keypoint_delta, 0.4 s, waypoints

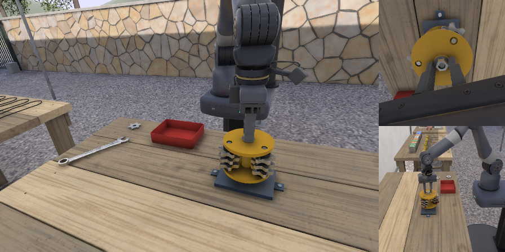R 119 248 427, 0 100 0, -19 0 -98, 27. Base. Camera 1210, -3 46 89, 100 7 0

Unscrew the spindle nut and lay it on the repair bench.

R500500500532501476467501522 B500500500
